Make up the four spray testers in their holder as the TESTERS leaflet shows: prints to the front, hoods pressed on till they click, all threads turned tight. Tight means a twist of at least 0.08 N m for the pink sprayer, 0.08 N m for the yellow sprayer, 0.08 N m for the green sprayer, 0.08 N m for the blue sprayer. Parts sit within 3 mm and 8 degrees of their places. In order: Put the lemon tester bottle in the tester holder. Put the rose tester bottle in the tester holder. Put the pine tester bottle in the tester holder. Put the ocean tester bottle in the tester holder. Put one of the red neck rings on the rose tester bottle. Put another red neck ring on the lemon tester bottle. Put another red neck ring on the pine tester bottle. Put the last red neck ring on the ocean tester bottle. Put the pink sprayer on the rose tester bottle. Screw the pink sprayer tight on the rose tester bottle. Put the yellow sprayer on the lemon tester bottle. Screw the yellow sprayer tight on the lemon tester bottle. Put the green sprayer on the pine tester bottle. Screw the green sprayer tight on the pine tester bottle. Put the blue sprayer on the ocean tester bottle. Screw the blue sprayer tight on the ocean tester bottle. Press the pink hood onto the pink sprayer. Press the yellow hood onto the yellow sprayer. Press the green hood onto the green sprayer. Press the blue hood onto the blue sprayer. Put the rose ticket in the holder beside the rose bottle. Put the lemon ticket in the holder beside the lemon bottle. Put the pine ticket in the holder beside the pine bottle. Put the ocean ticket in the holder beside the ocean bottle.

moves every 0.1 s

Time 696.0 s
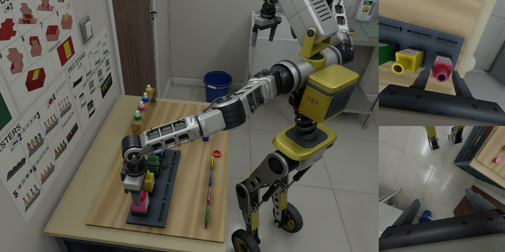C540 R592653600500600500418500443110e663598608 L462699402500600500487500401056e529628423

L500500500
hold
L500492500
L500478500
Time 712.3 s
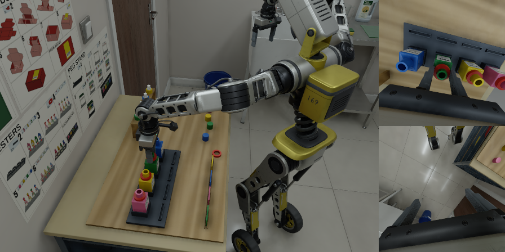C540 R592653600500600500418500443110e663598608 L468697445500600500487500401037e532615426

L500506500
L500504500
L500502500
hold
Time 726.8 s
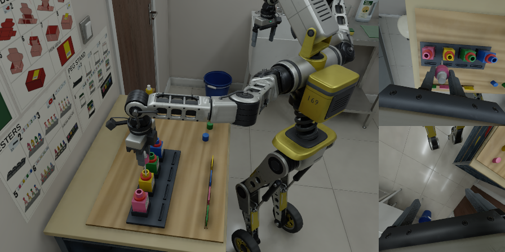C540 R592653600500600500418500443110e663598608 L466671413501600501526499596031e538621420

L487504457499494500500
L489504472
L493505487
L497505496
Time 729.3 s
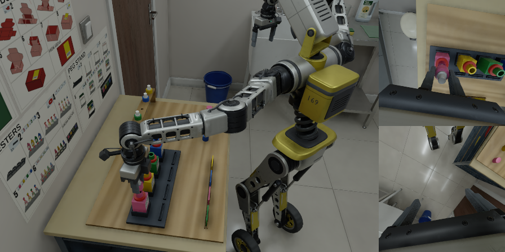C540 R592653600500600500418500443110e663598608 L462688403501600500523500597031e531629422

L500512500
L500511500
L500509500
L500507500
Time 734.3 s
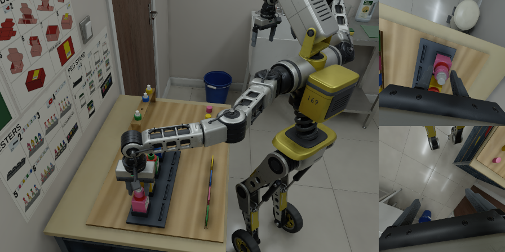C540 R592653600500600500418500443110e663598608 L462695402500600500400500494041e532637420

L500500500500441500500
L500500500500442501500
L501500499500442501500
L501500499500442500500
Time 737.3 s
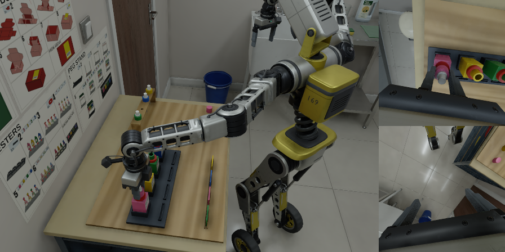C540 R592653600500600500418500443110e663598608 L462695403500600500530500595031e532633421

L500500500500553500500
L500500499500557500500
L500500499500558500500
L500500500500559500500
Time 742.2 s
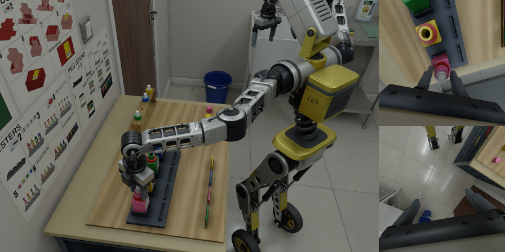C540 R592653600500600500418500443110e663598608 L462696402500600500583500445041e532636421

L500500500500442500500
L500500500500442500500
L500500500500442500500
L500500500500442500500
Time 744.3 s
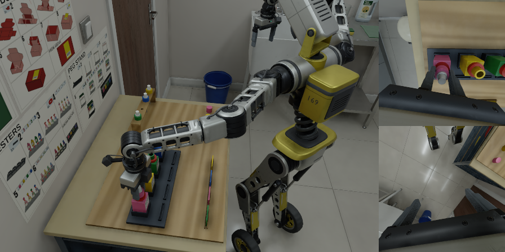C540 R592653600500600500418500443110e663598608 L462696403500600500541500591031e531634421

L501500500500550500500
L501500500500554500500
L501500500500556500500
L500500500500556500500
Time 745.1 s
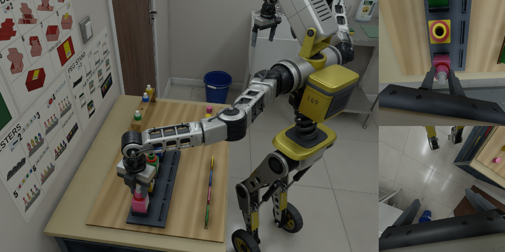C540 R591653600500600500418500443110e663598608 L462696403500600499587500451031e532636420

L500500499500555500500
L500500499500556499500
L500500500500556499500
L500500500500556500500
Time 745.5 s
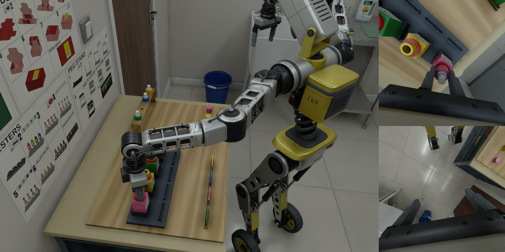C540 R591653600500600500418500443110e663598608 L462696402500600500522500402031e532636420

L500500500500556500500
L500500500499556500500
L500500500499556500500
L500500499500556500500
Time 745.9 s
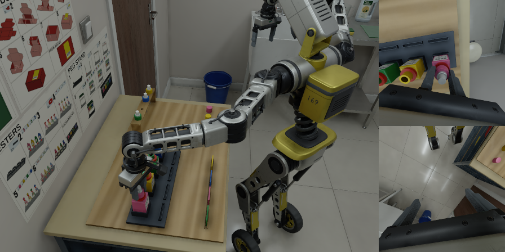C540 R592653600500600500418500443110e663598608 L462696403500600500442499419031e533637420

L500500499500555500500
L500500500500555500500
L500500500499556500500
L499500500499556500500
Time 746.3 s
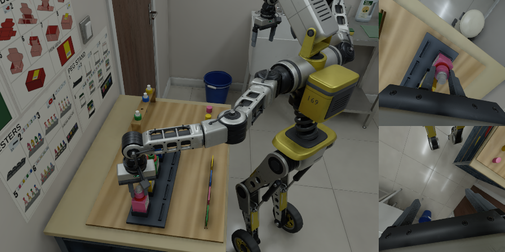C540 R592653600500600500418500443110e663598608 L462696403499600500401499488031e532638420

L500500499500556500500
L500500500500556500500
L500500501500555500500
L500500501500544500500
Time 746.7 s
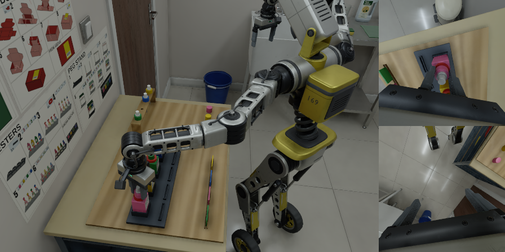C540 R591653600500600500418500443110e663598608 L462696403500600500422500563032e532638420

L500500500500531500492
L500500500500517500500
hold
hold
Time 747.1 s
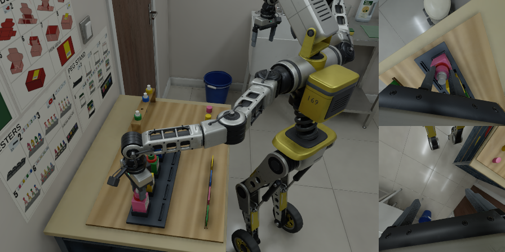C540 R592653600500600500418500443110e663598608 L462696403500600500437500577031e532638420

L500500500500501500500
hold
hold
L500500500500501500521
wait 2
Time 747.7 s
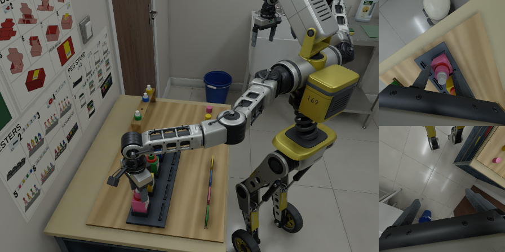C540 R592653600500600500418500443110e663598608 L462696402500600500437500578052e532638420

hold
L500492500
L500478500
L500465506500498500500
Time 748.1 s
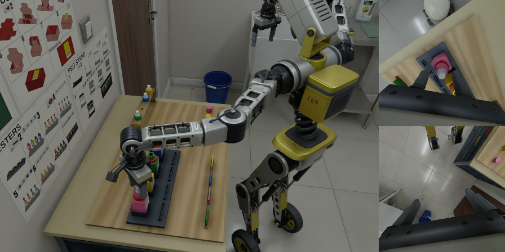C540 R591653600500600500418500443110e663598608 L462690403500600500437500578052e532637420

L499458516500496500500
L497464531500489500500
L496479548500477500500
L495491559500469500500
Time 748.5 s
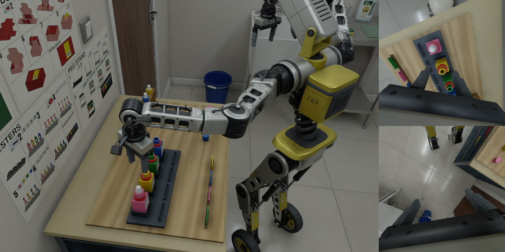C540 R592653600500600500418500443110e663598608 L461677419499600500420500560052e533632420

L495496561500467500500
L495498562500466500500
L495500562501466500500
L494501562501466500500
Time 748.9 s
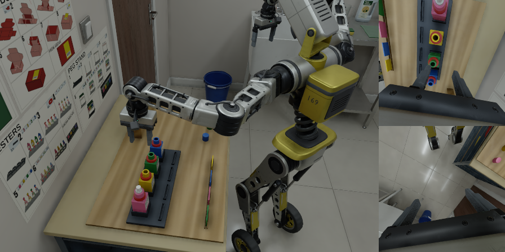C540 R592653600500600500418500443110e663598608 L460676446499600500401499514052e529632423

L494502561501466500500
L495503561501466500503
L495504561501466500500
L495504561500466499500
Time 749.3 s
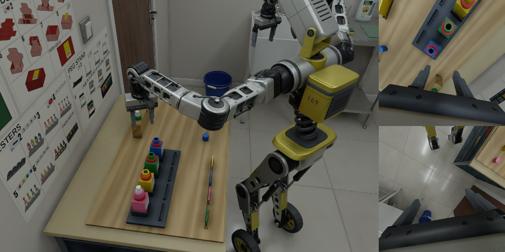C540 R592653600500600500418500443110e663598608 L459678473499600500407499464055e519634431

L494504561500466500500
L494505561500466500500
L495505561501467500500
L495505561501467500500
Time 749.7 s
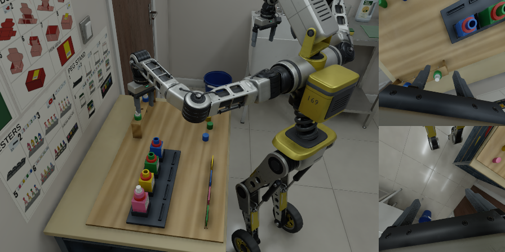C540 R592653600500600500418500443110e663598608 L457680500500600500435500424055e507640447

L495506561500467500500
L495507561500467500500
L494506561501467501500e484505549
L494507561500466501500e488503553
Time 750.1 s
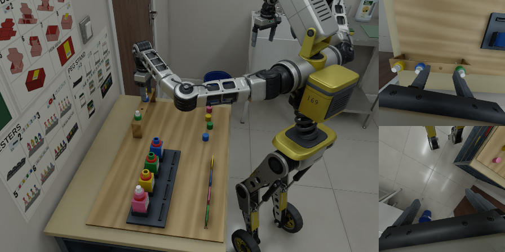C540 R592653600500600500418500443110e663598608 L455682527500600500480500402055e499644468

L495507561500466501500
L495509559500473500500
L495510556501485500500
L496509546501494501500
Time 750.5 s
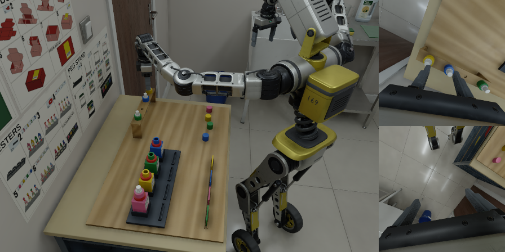C540 R592653600500600500418500443110e663598608 L455686552501600500512500401055e498645494

L497507532
L497505518
L499505508
L499503503
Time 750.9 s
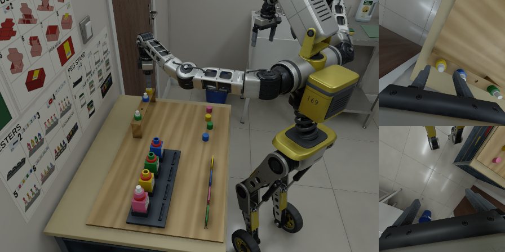C540 R592653600500600500418500443110e663598608 L454689559500600500513500401055e500645505

L499502501500500500500
hold
hold
hold
L500513500
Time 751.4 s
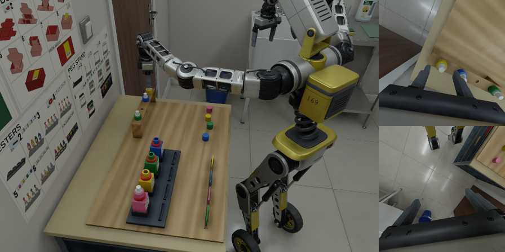C540 R592653600500600500418500443110e663598608 L454689559500600500513500401055e500645505

L499526501
L499529500
L500522500
L500512500
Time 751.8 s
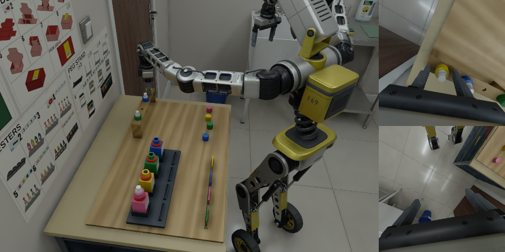C540 R591653600500600500418500443110e663598608 L454700559500600500513500401055e501650505

hold
hold
L500499500500500500469
hold
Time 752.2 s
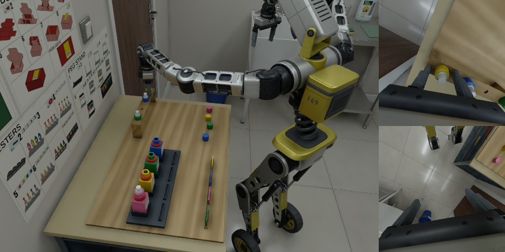C540 R592653600500600500418500443110e663598608 L454700559500600500513500401047e501650505

L500500500
hold
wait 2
L500484500500500500490
L500466500
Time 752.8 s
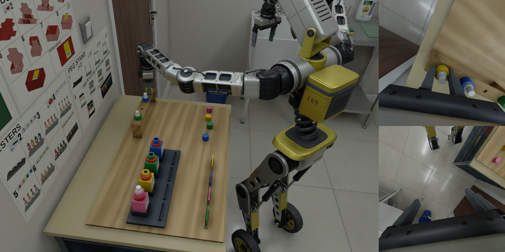C540 R591653600500600500418500443110e663598608 L454698559500600500513500401031e501649505

L500449500
Re500499500 L502442498500499500500e500470504
L509445487500494500500
L516456473500487500500
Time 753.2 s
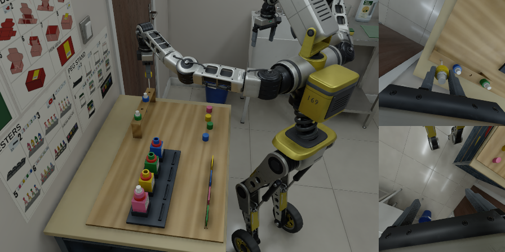C540 R592653601500600500418500443110e663597608 L455675557500600500517500401031e500639504

L521473459500478500500e492499449
L524486450500470499500e496497437
L526495443500465499500e501498432
L525498440500463499500e508502433
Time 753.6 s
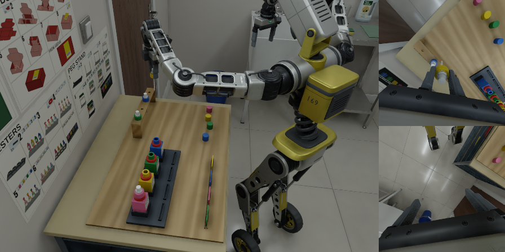C540 R591653600500600500418500443110e663598608 L464666537499600500555501416031e497638478

L522500438500463499500e514502437
L519501437500462498500
L517502436500462498500
L514502435500462499500
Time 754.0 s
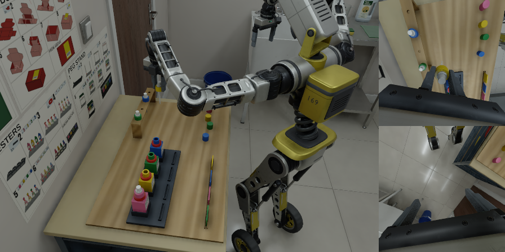C540 R592653600500600500418500443110e663598608 L472666509500600500591500458031e505639451

L511502434500462500500
L508503435499462500500
L506504435500463499500e540489460
L503505435500463499500e544478464
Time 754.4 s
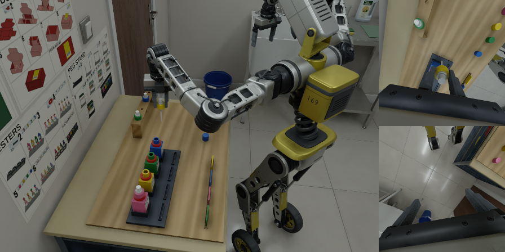C540 R592653600500600500418500443110e663598608 L475668481500600500599500514031e520636430

L500504435500463500500e543469472
L497503435499463500500e539467481
L493503435499463500500e530477488
L490504436499464501500
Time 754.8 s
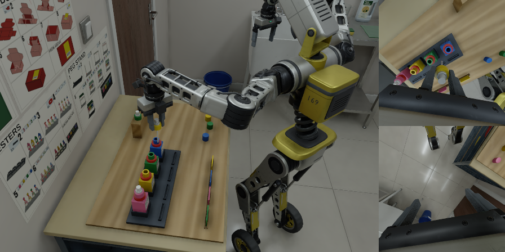C540 R592653600500600500418500443110e663598608 L473669452501600500576499565031e536624420

L488505439500473501500
L487505443500484500500
L488504455499492500500
L490503469
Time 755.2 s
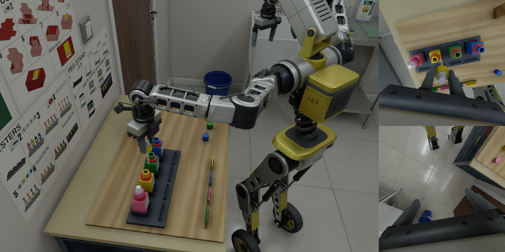C540 R592653600500600500418500443110e663598608 L467671428500600500553500585031e538623419

L494504484
L498505495
L499504500
hold
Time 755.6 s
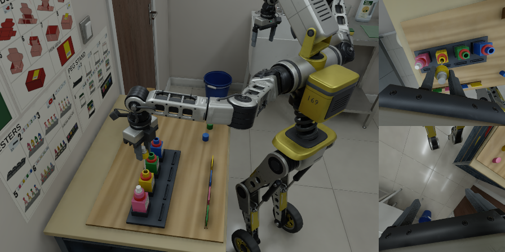C540 R592653600500600500418500443110e663598608 L465673424500600499553500585031e537624420

hold
hold
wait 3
L501511500
L501521500
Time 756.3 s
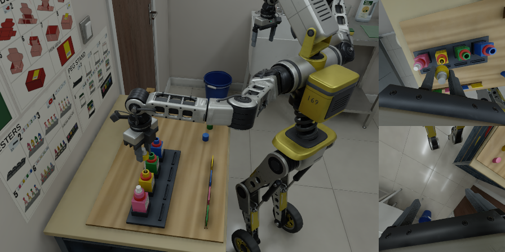C540 R592653600500600500418500443110e663598608 L465676424500600499554500584031e537624419

L500525500
L500524500
L500517501
L500509500
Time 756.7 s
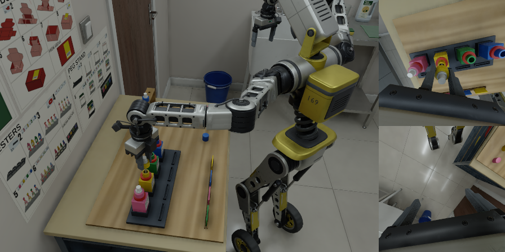C540 R592653600500600500418500443110e663598608 L465685424500600500554500584031e537627419

hold
hold
hold
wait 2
L500504500
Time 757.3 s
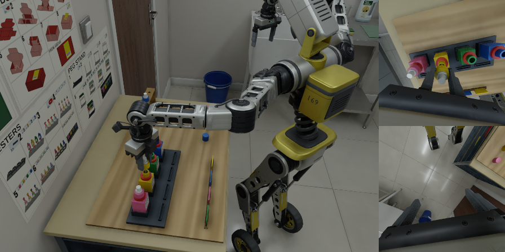C540 R592653600500600500418500443110e663598608 L465685424500600500554500584031e537627419

L500508500
L500511500
L500512500
L500511500
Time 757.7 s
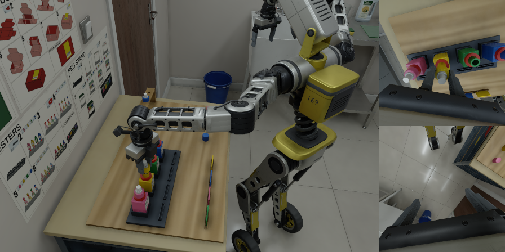C540 R592653600500600500418500443110e663598608 L465690424500600500554500584031e537628419

L500509500
L500507500
L500505500
hold
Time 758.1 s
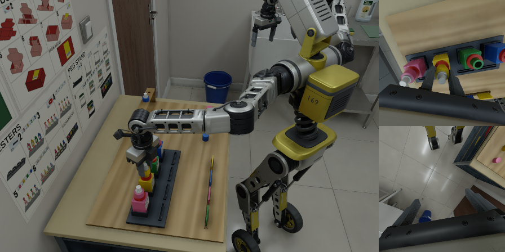C540 R592653600500600500418500443110e663598608 L465693424500600499554500584031e536629419

hold
L500500500
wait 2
L500503500
L500505500501502500500
L500504501501514500500
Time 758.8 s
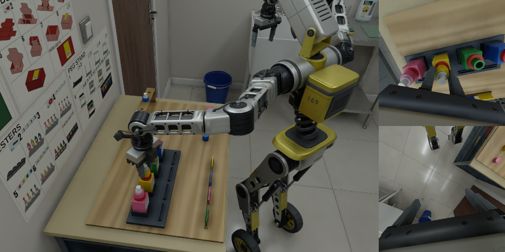C540 R592653600500600500418500443110e663598608 L465694424500600500557500582031e536629419

L500501501500528500500
L500501501500542500500
L500501500500552500500
L500501500500556500500e502508498
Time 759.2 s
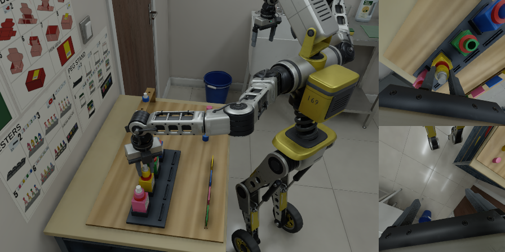C540 R592653600500600500418500443110e663598608 L465694424500600500595500530031e536630419

L500501500500557500500
L500501500500557500500
L500501500500557500500
L501501500501557500500
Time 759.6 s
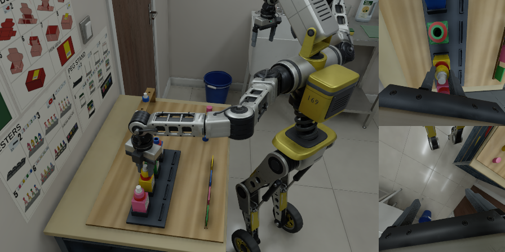C540 R592653600500600500418500443110e663597608 L465694424500600500585500447031e537632418

L501501500501557500500
L500501500500557500500
L500501500500557500500
L500501500500557500500
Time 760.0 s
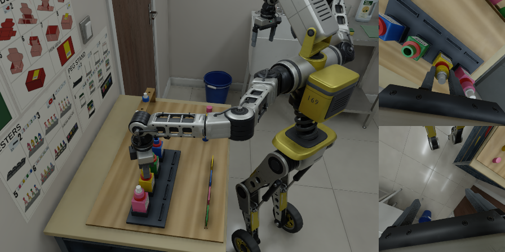C540 R592653600500600500418500443110e663597608 L465694424500600500516500401031e537633418

L500501500500557500500e502507499
L500501500501557500500
L500501500501557500500
L500501500500557500500
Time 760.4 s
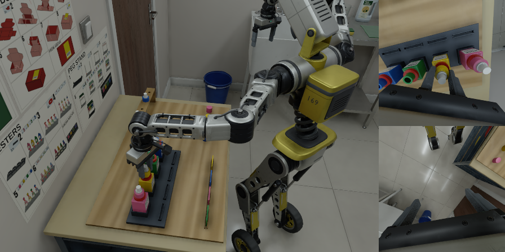C540 R592653600500600500418500443110e663598608 L465695424500600501436500423031e537635418

L500501500500557500500
L500501500500557500500
L500501500501557500500
L500501500501557500500
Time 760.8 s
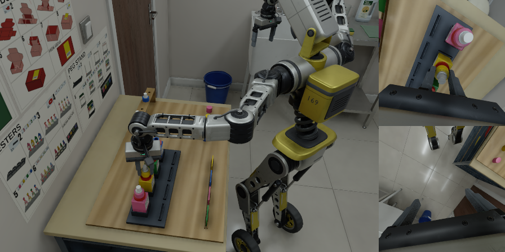C540 R592653600500600500418500443110e663598608 L465695424500600501400500498031e537635418

L500501500500557500500
L500501501500557500500
L500501501500557500500e498505500
L500501500500557500500
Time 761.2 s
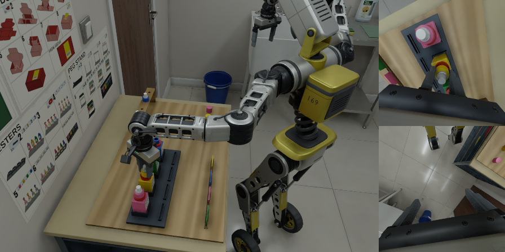C540 R592653600500600500418500443110e663598608 L465695424500600500433500574031e537636418

L500501500500555500500
L500501500500544500500
L500501500500530500510
L500501500500516499500
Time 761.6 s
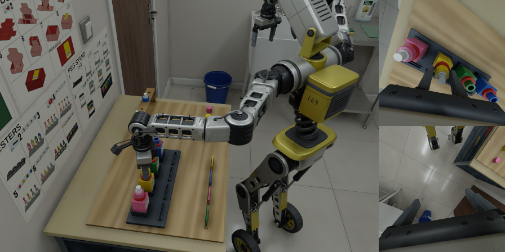C540 R592653600500600500418500443110e663598608 L465695424500600500485500599041e537637418

hold
hold
hold
hold
L500500500500486501500
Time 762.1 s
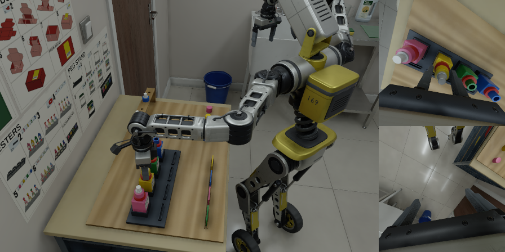C540 R592653600500600500418500443110e663598608 L465695424501600500484500599041e536637418

L500500500500471500500
L500500500500457500500
L500500500500447500500e499501500
L500500500500443500500
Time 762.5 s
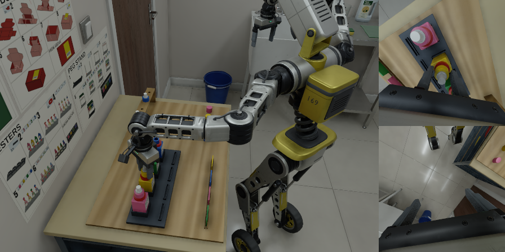C540 R592653600500600500418500443110e663598608 L465695424501600501425500566041e537636418

L500500499500442500500
L500500499500441500500
L500500500500441500500
L500500500500442500500e502502499
